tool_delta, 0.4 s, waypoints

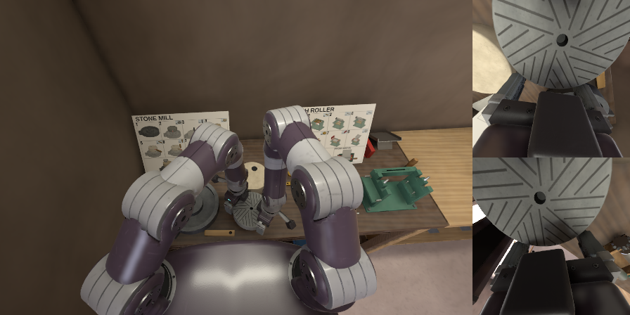R 120 849 285, 1 100 -2, 56 1 83, 94. L 0 849 367, 0 100 1, -56 0 -83, 94. Base. Camera 929, 0 82 57, 100 0 0

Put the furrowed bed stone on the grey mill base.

R578476468498502500500 L442527472500501499500 B500500500
